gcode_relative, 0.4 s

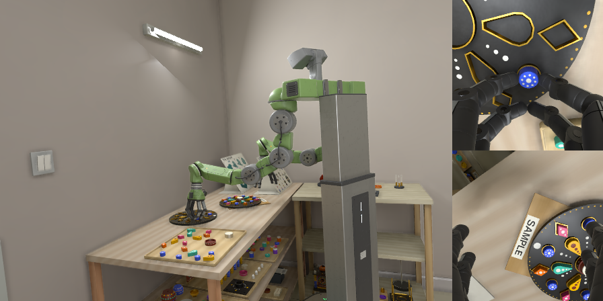R 495 -55 118, 0 0 -100, 0 100 0, 126, tips 18 -74 147, 18 74 147, -18 74 147, -18 -74 147. L 473 489 33, -6 17 -98, -94 -34 0, 20, tips 18 19 147, 18 -17 147, -18 -8 143, -18 8 143. Base. Camera -940 1307 497, 80 -60 -7, -60 -80 -7

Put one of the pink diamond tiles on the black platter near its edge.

T2 G91 G1 X0.2 Y0.3 Z9.0 A0.0 B0.0 C0.0 S27.2
T2 M100 (thumb) 0.0 4.0 -0.5
T2 M100 (index) 0.0 -3.8 0.3
T2 M100 (middle) 0.0 -6.4 1.0
T2 M100 (ring) 0.0 6.5 1.0
